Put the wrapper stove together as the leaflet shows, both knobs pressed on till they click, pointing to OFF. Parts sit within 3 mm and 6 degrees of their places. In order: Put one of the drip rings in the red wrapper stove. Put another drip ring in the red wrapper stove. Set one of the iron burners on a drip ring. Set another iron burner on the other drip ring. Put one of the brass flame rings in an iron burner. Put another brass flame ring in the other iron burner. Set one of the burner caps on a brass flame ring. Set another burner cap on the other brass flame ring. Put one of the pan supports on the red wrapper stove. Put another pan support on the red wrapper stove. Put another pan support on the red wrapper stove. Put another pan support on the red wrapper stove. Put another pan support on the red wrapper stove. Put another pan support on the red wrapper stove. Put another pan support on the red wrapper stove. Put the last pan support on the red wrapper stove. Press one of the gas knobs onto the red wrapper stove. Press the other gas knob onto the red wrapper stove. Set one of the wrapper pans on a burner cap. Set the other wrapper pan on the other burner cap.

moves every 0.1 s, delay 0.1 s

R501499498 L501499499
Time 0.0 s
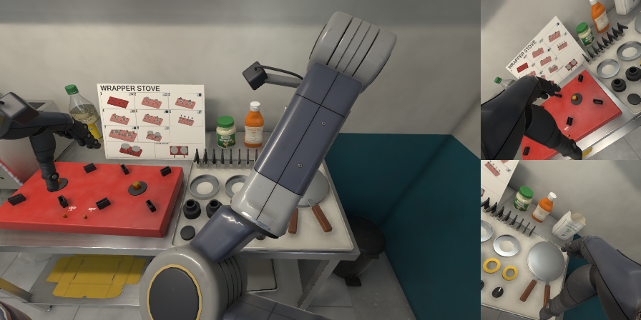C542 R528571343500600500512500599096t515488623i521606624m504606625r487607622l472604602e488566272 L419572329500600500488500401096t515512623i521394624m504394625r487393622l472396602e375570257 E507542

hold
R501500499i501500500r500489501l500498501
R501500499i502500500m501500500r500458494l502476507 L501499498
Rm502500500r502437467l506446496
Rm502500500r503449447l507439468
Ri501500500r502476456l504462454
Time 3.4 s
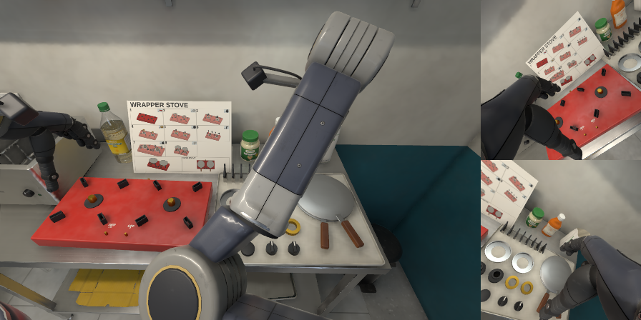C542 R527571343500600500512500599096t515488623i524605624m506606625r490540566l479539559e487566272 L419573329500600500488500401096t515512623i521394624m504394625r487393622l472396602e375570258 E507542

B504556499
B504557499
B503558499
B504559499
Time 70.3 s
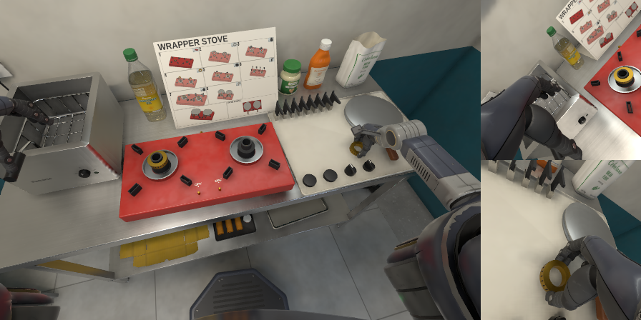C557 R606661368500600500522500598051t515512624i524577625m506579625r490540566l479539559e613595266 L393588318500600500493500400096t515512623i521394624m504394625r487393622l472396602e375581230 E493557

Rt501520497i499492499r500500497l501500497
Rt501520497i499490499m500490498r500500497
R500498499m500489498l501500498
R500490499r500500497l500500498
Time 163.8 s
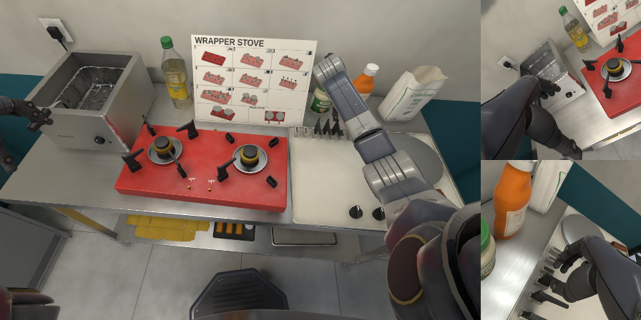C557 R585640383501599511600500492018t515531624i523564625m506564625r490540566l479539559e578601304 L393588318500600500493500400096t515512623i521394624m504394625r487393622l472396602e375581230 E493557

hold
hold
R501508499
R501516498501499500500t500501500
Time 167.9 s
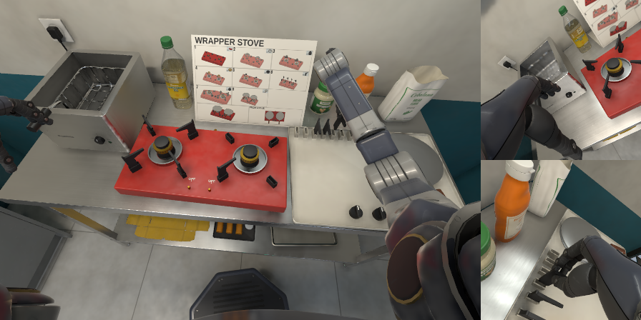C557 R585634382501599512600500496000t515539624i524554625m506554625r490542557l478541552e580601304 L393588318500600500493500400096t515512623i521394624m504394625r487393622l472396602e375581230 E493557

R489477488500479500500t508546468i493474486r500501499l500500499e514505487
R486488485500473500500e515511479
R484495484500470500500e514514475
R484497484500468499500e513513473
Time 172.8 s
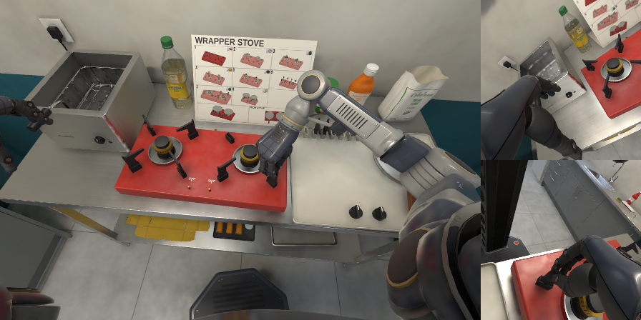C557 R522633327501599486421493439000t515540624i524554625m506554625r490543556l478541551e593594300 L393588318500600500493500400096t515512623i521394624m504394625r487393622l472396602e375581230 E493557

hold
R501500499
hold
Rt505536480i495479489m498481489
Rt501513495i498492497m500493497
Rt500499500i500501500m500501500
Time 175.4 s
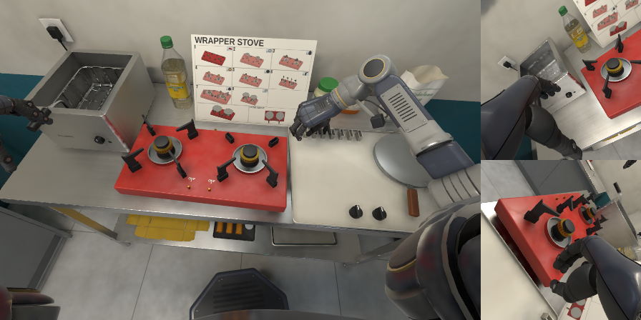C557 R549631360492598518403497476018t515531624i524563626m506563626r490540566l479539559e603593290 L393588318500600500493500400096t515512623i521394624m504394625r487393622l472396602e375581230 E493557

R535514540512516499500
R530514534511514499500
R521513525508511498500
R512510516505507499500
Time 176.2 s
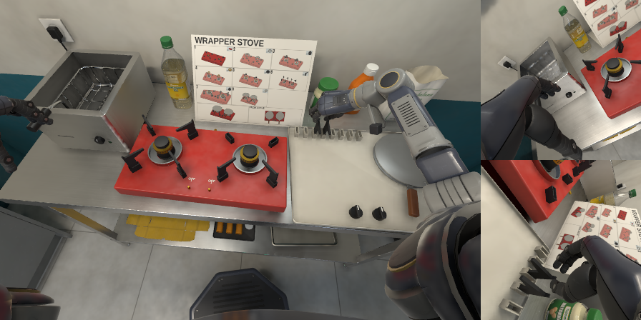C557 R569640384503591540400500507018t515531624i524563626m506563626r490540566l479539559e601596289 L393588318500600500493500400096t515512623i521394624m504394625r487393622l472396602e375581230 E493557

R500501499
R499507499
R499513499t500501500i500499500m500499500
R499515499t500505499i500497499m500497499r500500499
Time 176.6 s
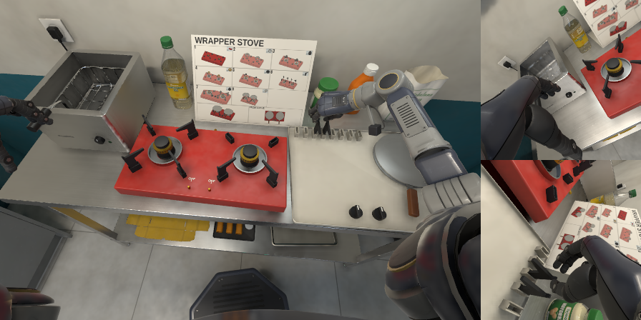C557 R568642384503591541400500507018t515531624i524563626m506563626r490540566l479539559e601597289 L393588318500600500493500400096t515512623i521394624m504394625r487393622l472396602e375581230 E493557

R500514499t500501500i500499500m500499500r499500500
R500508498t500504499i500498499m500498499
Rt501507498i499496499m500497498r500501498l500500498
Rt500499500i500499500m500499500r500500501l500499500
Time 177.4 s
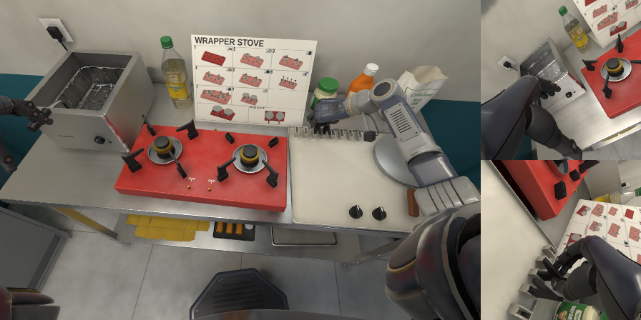C557 R568648384503591541400500507009t515535624i524559626m506559625r490540566l479539560e599599288 L393588318500600500493500400096t515512623i521394624m504394625r487393622l472396602e375581230 E493557

Rt500505500i500495500m500495500
Rt500501500i500494500m500495500
Rt500504499i500498499m500499499
Rt501509497i499497498m500498498r500500498l500500498
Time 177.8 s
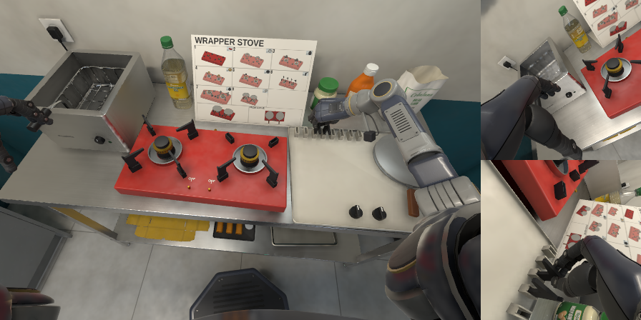C557 R568648384503591541400500507003t515536625i524554626m506554626r490540566l479539560e599599289 L393588318500600500493500400096t515512623i521394624m504394625r487393622l472396602e375581230 E493557

Rt501514495i498496497m500497497r500500497l501500497
Rm499496497
R500500499i499493498m499494498r500500497l501501497
Rm499494498r500500497
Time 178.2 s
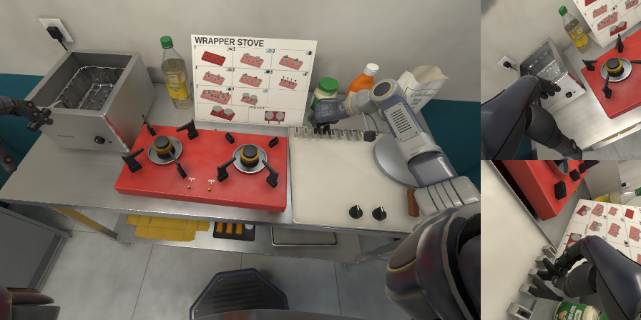C557 R568648384503591541400500507002t515538624i523555625m507555625r490540564l479539557e599599288 L393588318500600500493500400096t515512623i521394624m504394625r487393622l472396602e375581230 E493557

R500498499l500500498
R501490499r500500497l500500498e504494501
R501481499e506491502
R500479499r500501497l500501498e505492502
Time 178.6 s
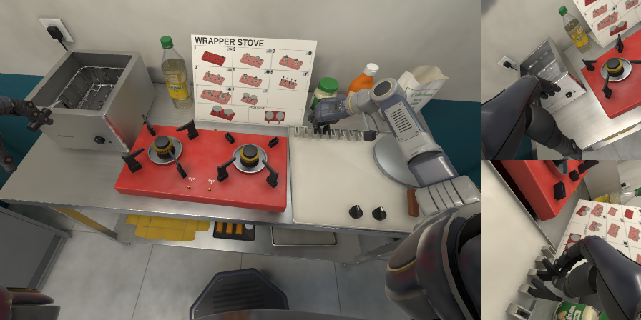C557 R568646384503591541400500507001t515538624i524554626m506554625r490540561l479540555e600598289 L393588318500600500493500400096t515512623i521394624m504394625r487393622l472396602e375581230 E493557

R500482499e504493502
R500489498r500501498l500501498
R500496498
hold
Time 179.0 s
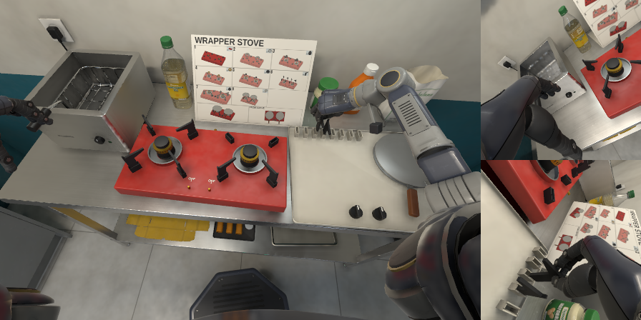C557 R568639384503591541400500507001t515538624i524554626m506555625r490541558l478541553e602596289 L393588318500600500493500400096t515512623i521394624m504394625r487393622l472396602e375581230 E493557

Rr500501499l500501499
R499498499t502517494i497491496m500492496r500502499
R492496497500498501500t504532484i495484492m499485491r500501500l501500501
R482494495500495501500t507546470i494476486m498477485l501499501
R470491492500491501500t508547468i495474486m497477485
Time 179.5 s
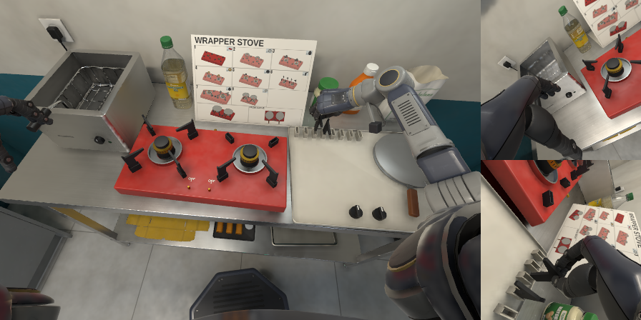C557 R566638383501591541400499505000t515539624i520554625m507554625r490542557l478542552e602596289 L393588318500600500493500400096t515512623i521394624m504394625r487393622l472396602e375581230 E493557

R460489490500488501500i497473485r500501499l500500499
R451488489500486502500i495474485e492497513
R447487487500484502500e490495516
R446487487500483502500e486495519
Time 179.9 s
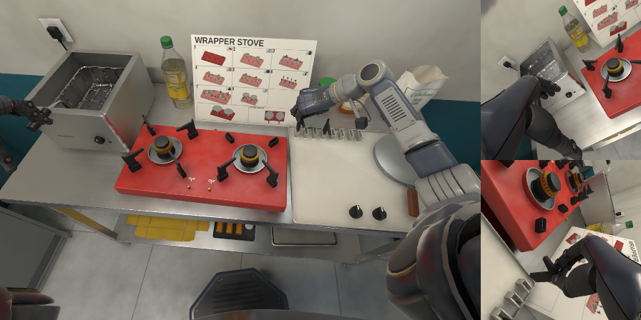C557 R546634379492591540401497486000t516540624i524554625m507554625r490543556l478542551e599595293 L393588318500600500493500400096t515512623i521394624m504394625r487393622l472396602e375581230 E493557

R446487487500484502500e483495521
R446487487499484502500e480494523
R446487488499484502500e477493524
R446487488499484502500e474492525
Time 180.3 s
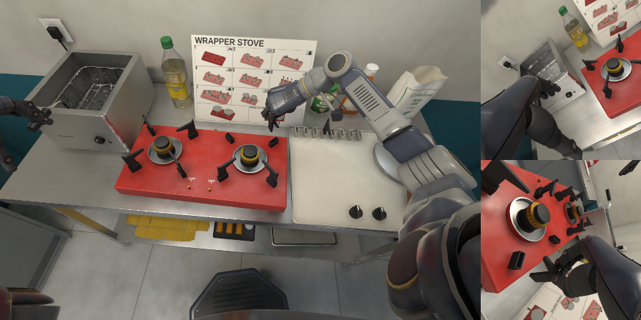C557 R521628374480591536408495461000t516540624i524554625m507554625r490543556l478542551e592593301 L393588318500600500493500400096t515512623i521394624m504394625r487393622l472396602e375581230 E493557

R447488488499484502500e471491524
R452490488499485502500e470491522
R458492490499488502500e472492518
R470496492500491501500
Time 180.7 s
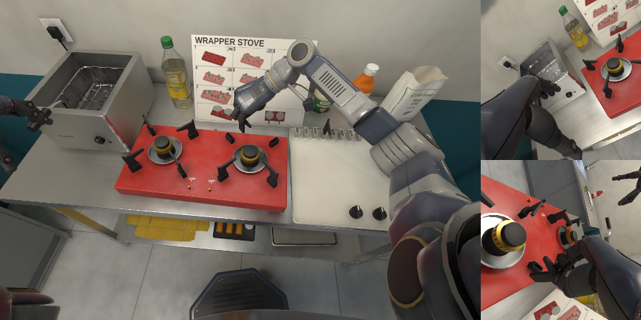C557 R501624369471591529418492443000t516540624i524554625m507554625r490543556l478542551e580589312 L393588318500600500493500400096t515512623i521394624m504394625r487393622l472396602e375581230 E493557

R481499495500494501500
R492500497
hold
R502499499
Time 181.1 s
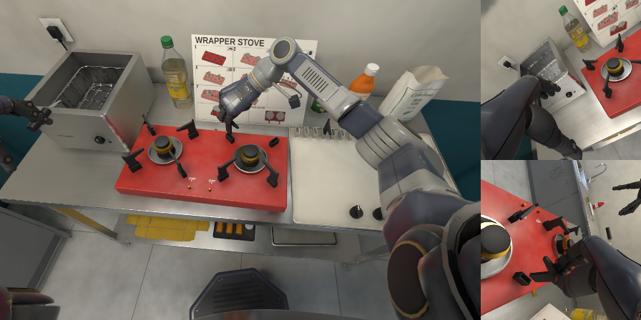C557 R490623367467591525425491435000t516540624i524554625m507554625r490543556l478542551e573588315 L393588317500600500493500400096t515512623i521394624m504394625r487393622l472396602e376581230 E493557

hold
hold
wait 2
R502500499
hold
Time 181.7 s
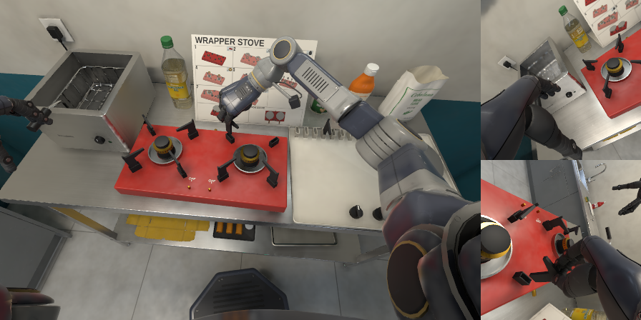C557 R490623367467591525424491435000t516540624i524554625m507554625r490543556l478542551e573588315 L393588318500600500493500400096t515512623i521394624m504394625r487393622l472396602e376581230 E493557

hold
hold
R501501498500499499500
R501504498
R501506499500499499500
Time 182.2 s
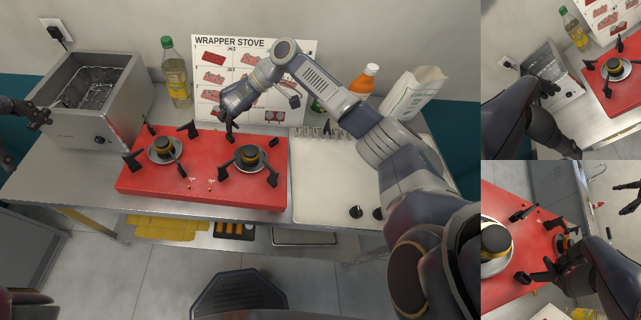C557 R491624367467591525425491435000t516540624i524554625m507554625r490543556l478542551e573588316 L393588318500600500493500400096t515512623i521394624m504394625r487393622l472396602e375581230 E493557

R501507499
R501508499t506545469m497476484
R501509499
R501511499
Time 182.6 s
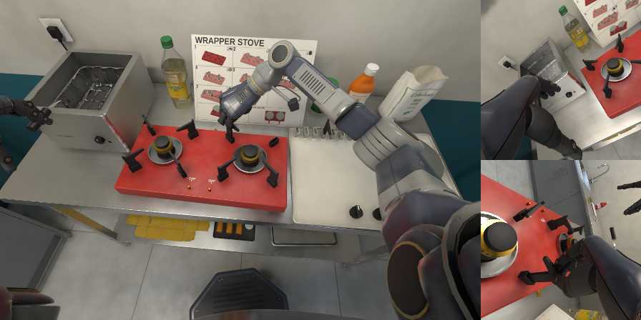C557 R491627367468591525425492434000t516540624i524554625m507554625r490543556l478542551e572589315 L393588318500600500493500400096t515512623i521394624m504394625r487393622l472396602e376581230 E493557

R501513498
R501511498
R501508499
hold
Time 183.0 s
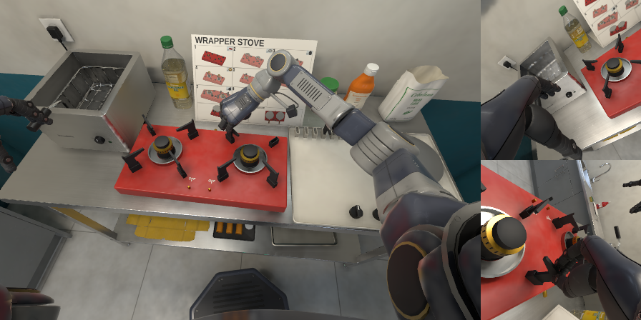C557 R491633367468591525425492434000t516540624i524554625m507554625r490543556l478542551e571592314 L393588318500600500493500400096t515512623i521394624m504394625r487393622l472396602e375581230 E493557

hold
R501501499t504536480i495480490m498482489
Rt501513495i498493497m499493497
Rt500499500i500501500m500501500
Rt500498500i500502500m500502500
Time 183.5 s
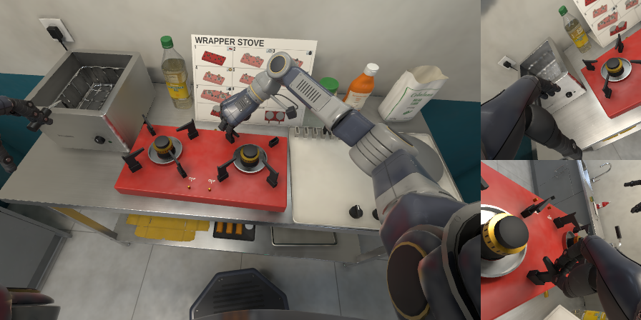C557 R491634367468591525425492434000t516539624i524554625m506554625r490543556l478542551e571592314 L393588318500600500493500400096t515512623i521394624m504394625r487393622l472396602e375581230 E493557

Rt500498500i500503500m500503500
Rt500497500i500504500m500504500
Rt500496500i500505500m500505500r500498503l500500503
Rr500497504l500499503
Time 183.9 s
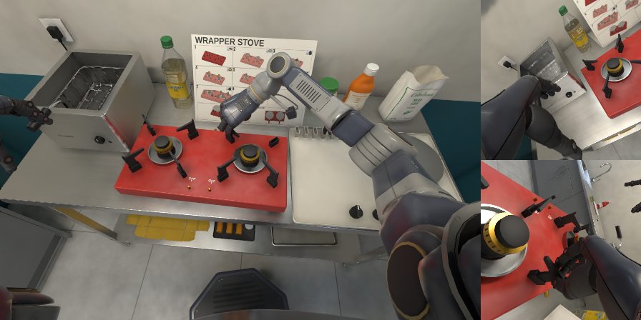C557 R491634367468591525425492434005t515536624i524557625m506557625r490543556l478542551e571592314 L393588318500600500493500400096t515512623i521394624m504394625r487393622l472396602e375581230 E493557

R501497499i500502500m500502500r500498506l501498506
R502489499e502492503
R504480499500501500500t500498500i500502500m500502500r500500502l500500503
R512476501500503500500r500500502l500500502
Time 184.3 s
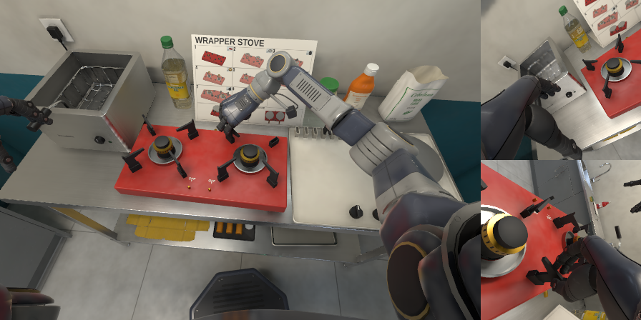C557 R491633367468591525425492434013t515533624i524561625m506561625r490540561l479540556e571591315 L393588318500600500493500400096t515512623i521394624m504394625r487393622l472396602e376581230 E493557

R523478502500506500500i500502500m500502500r500500502l500500502
R538489505501510499500
R551502508501513499500r500500502e532505482
R558510509501515499500l500499501e532507478
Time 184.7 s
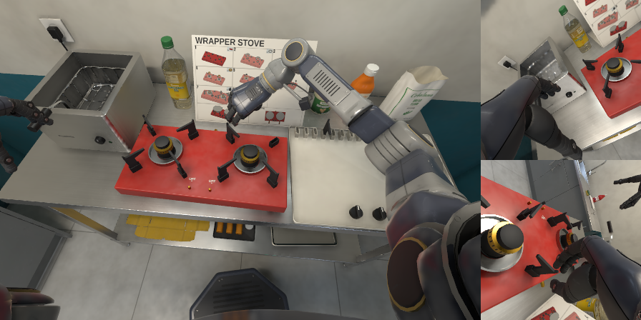C557 R501624369471592528419493442017t515531624i524563625m507563625r490540564l478540559e580590312 L393588318500600500493500400096t515512623i521394624m504394625r487393622l472396602e376581230 E493557

R560511509501516499500e529508475
R559511509501516499500e525507476
R559512510501515498500e521506478
R559511510501516498500e518505480
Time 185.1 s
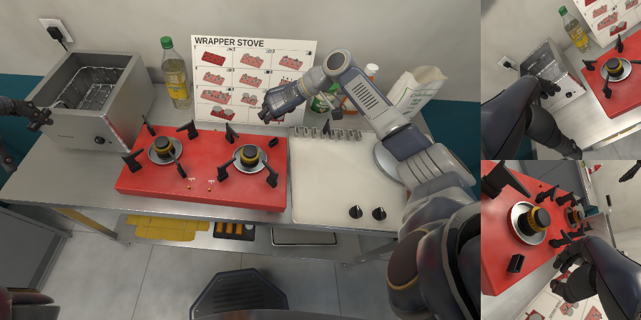C557 R527629374480591536407495463017t515531624i524563625m507563625r490540566l478539560e593593301 L393588318500600500493500400096t515512623i521394624m504394625r487393622l472396602e375581230 E493557

R560510510501516498500e516503481
R559511510500516498500e513501484
R558512510500516498500e510500487
R554511509501514498500e508500489
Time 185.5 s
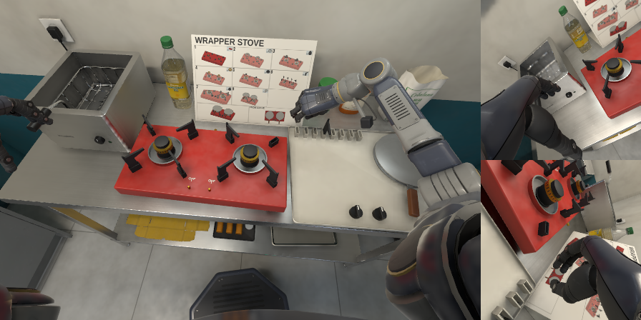C557 R554634379492592540401498486017t515531624i524563625m507563625r490540566l478539560e600595292 L393588318500600500493500400096t515512623i521394624m504394625r487393622l472396602e375581230 E493557

R547511508501512498500e505500493
R534510505500509499500e503500497
R521508503500506499500
R510504501500503499500
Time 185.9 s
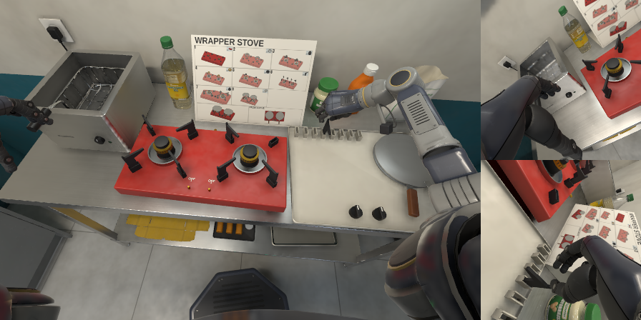C557 R574639383501591540400499505017t515531624i524563625m507563625r490540566l478539560e603595288 L393588318500600500493500400096t515512623i521394624m504394625r487393622l472396602e375581230 E493557

hold
hold
hold
hold
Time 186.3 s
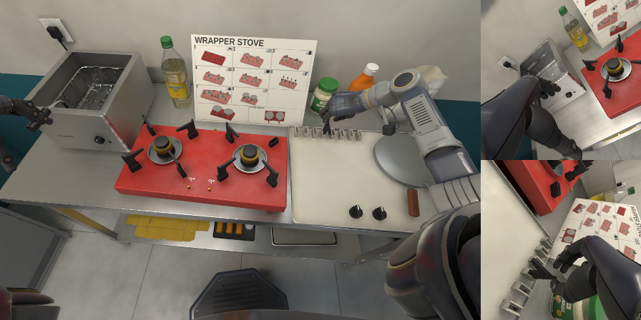C557 R577640383503591540400500507017t515531624i524563625m507563625r490540566l478539560e603595288 L393588318500600500493500400096t515512623i521394624m504394625r487393622l472396602e375581230 E493557

R499499499
hold
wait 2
R499507499
R499514499501500500500t500501501i500498500m500498500
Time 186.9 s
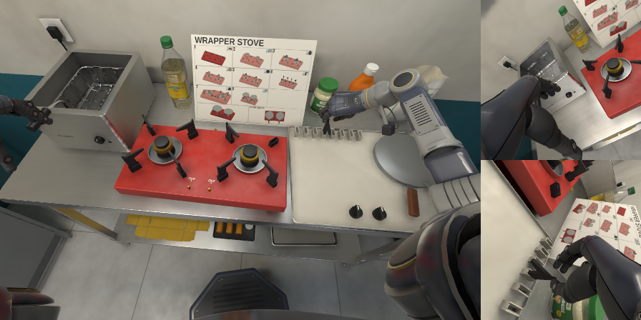C557 R577640383503591540400500507017t515531624i524563625m507563625r490540566l478539560e603595288 L393588318500600500493500400096t515512623i521394624m504394625r487393622l472396602e375581230 E493557

R500516499t500503499i500498499l501500499
R500514499t500501500i500498500l501500500
R500508499
hold
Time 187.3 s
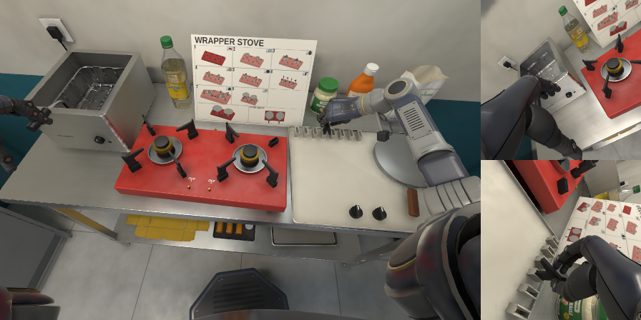C557 R576647383503591541400500507013t515533624i524561625m507561625r490540566l479539560e601598288 L393588318500600500493500400096t515512623i521394624m504394625r487393622l472396602e375581230 E493557

hold
R500499499t500503500i500496500m500496500
Ri500495500m500495500
Rt500504500i500494500m500495500
Rt500503500i500494500m500495500
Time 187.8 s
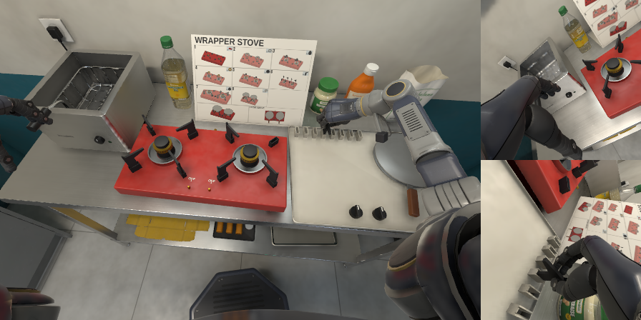C557 R576648383503591541400500507011t515533624i524559626m507559625r490540566l479539560e601598288 L393588318500600500493500400096t515512623i521394624m504394625r487393622l472396602e375581230 E493557

Rt500503500i500494500m500495500
Rt500499500i500496499m500495500
Rt500503499m500499499l500500499
Rt501509497i499497498m499499498r500500498l500500498
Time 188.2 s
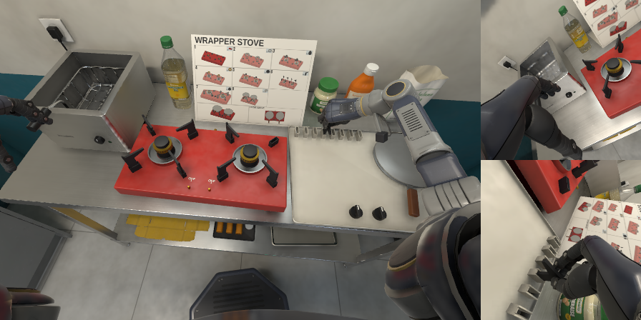C557 R576648383503591541400500507003t515535624i524554626m507554626r490540566l479539560e601598288 L393588318500600500493500400096t515512623i521394624m504394625r487393622l472396602e375581230 E493557

Rt501514496i498496498m499498498r500500497l500500497
Rt501512496i498495498l501500497
R500498499i498494498m500495498r500500497
R500490499i499493498r500500497l501501497
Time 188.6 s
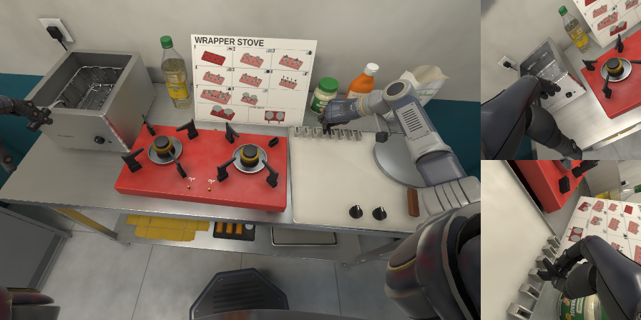C557 R576648383503591541400500507002t515537624i524554626m506554625r490540563l479539557e601598288 L393588318500600500493500400096t515512623i521394624m504394625r487393622l472396602e375581230 E493557

R500481499
R500479498t501510497r499500497l500500498
R500482498l500500498e505491501
R500488499r500501497l500500498
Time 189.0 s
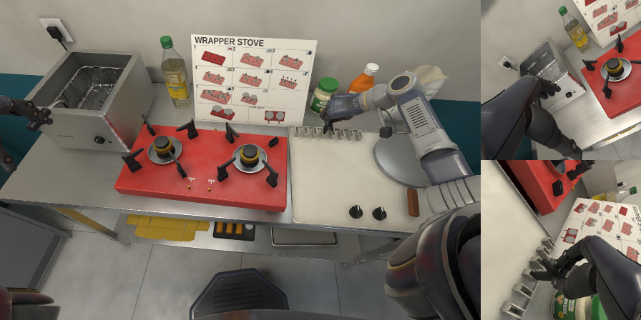C557 R576642383503591541400500507002t515537624i524553626m506554625r490540560l479540554e602596288 L393588318500600500493500400096t515512623i521394624m504394625r487393622l472396602e375581230 E493557

hold
R500499499
Rr499501499l500501499
R499499498500501500500t501515494i497492496m499493496r499502499
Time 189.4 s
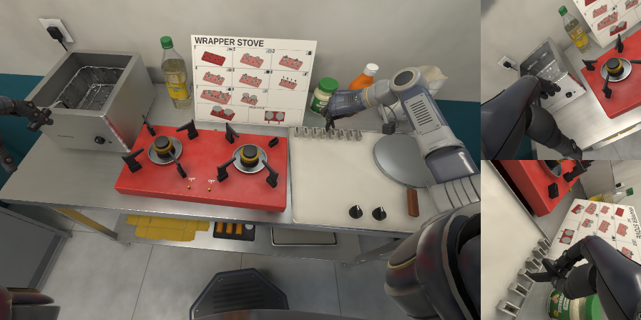C557 R576639383503591541400500507002t515537624i524553626m506554625r491541557l479540552e603595288 L393588318500600500493500400096t515512623i521394624m504394625r487393622l472396602e375581230 E493557

R492496495500504501500t504530486i495484492m499486492r499501500l500501500
R483492492500508501500t507544472i493476487m498478486
R471488487500513501500t508545469i495474485m497478485r500501500l500501500
R460485483501517502500t508546469r500501499
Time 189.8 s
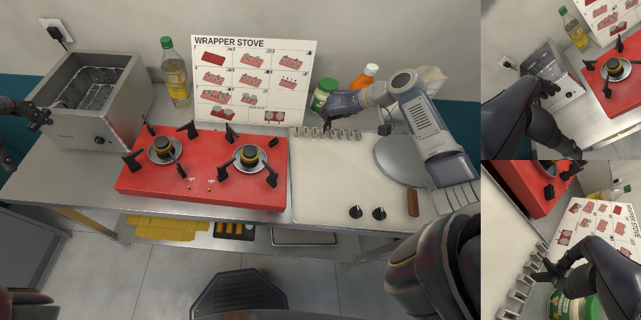C557 R573638382505591541401499514000t515538623i521553625m509553624r490542557l479541552e604596285 L393588318500600500493500400096t515512623i521394624m504394625r487393622l472396602e375581230 E493557

R451483480501521502500t507545470m497477485l500501499e501510485
R446482479501523503500
R445481478501523503500
R446481479501523503500
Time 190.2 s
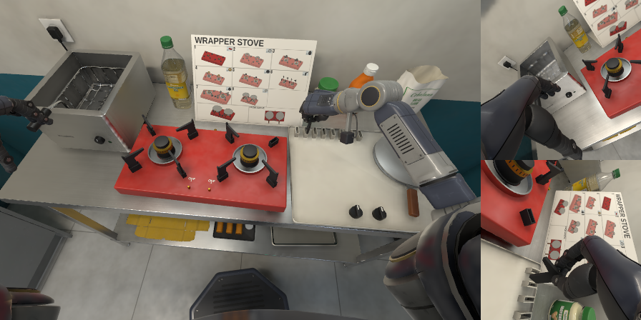C557 R556632375514591539408497539000t515539623i523553625m506553625r490543556l478542551e604601279 L393588318500600500493500400096t515512623i521394624m504394625r487393622l472396602e375581230 E493557

R451484481502522503500
R458487483502520503500
R470492487501515502500
R481497491501510501500
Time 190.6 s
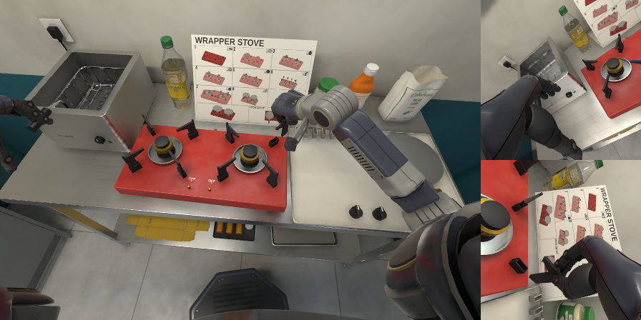C557 R531624365523591535428492569000t515539623i523553625m506553625r490543556l478542551e594608284 L393588318500600500493500400096t515512623i521394624m504394625r487393622l472396602e375581230 E493557

R491500495501505500500
R498500498
hold
hold
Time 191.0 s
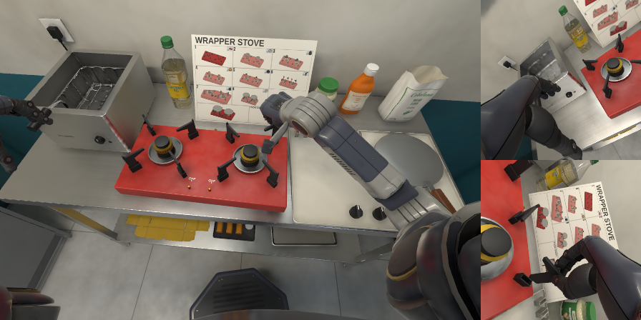C557 R526623363525591533435491575000t515539623i523553625m506553625r490543556l478542551e590609287 L393588318500600500493500400096t515512623i521394624m504394625r487393622l472396602e375581230 E493557

hold
hold
R502500499
hold
hold
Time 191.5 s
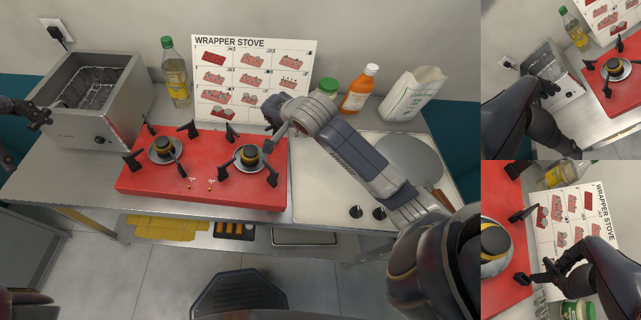C557 R526624363525591533435491575000t515539623i523553625m506553625r490543556l478542551e590609287 L393588318500600500493500400096t515512623i521394624m504394625r487393622l472396602e375581230 E493557

hold
R501502499500501502500
R501504498499501504500
R501506498
R501507499
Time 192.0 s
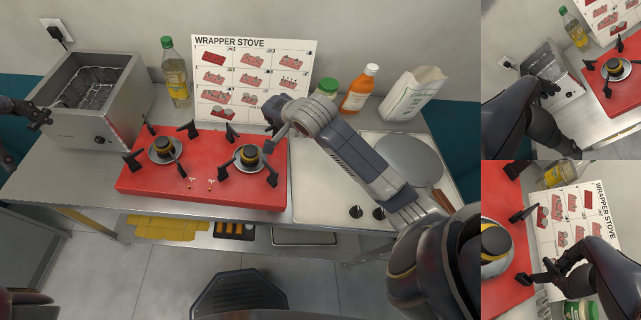C557 R526625363524591533436490576000t515539623i523553625m506553625r490543556l478542551e590610285 L393588318500600500493500400096t515512623i521394624m504394625r487393622l472396602e375581230 E493557

R501508499
R501509499
R501512499
R501513499
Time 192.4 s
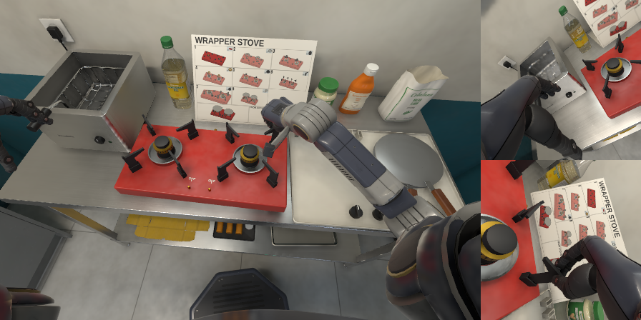C557 R526629363523592532436489576000t515539623i523553625m506553625r490543556l478542551e589612283 L393588318500600500493500400096t515512623i521394624m504394625r487393622l472396602e375581230 E493557

R501511499
R501508498
hold
R501501499
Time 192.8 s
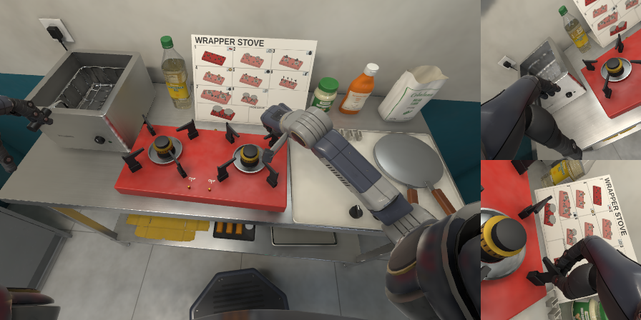C557 R526634363523592532436489576000t515539623i523553625m506553625r490543556l478542551e588615280 L393588318500600500493500400096t515512623i521394624m504394625r487393622l472396602e375581230 E493557

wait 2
Rt504535481i496480490m498482489
Rt501513496i499493498m499493497
Rt500499500i500501500m500501500
Rt500498500i500502500m500502500
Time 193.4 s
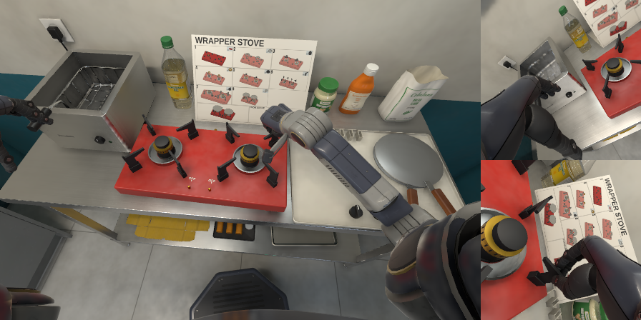C557 R526634363523592532436489576000t515538623i523553626m506553625r490543556l478542551e588615280 L393588318500600500493500400096t515512623i521394624m504394625r487393622l472396602e375581230 E493557

Rt500497499i500503499m500503499
Rt500497500i500504500m500504500
Rt500496500i500506500m500505500r500499502l501498502
Rt500498501r500498506l500499503
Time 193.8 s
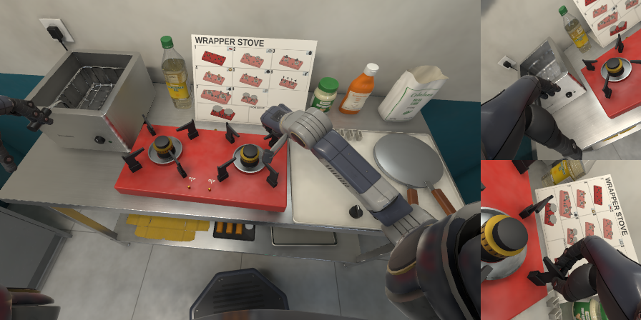C557 R526634363523592532436489576007t515535623i523556625m506557625r490543556l478542551e588615280 L393588318500600500493500400096t515512623i521394624m504394625r487393622l472396602e375581230 E493557

R500498499i501503500r500499504l501498506
R501492499i501501500r500499503l500499504e503495505
R501485499r500500502e504492509
R501479499l500500502e504491512
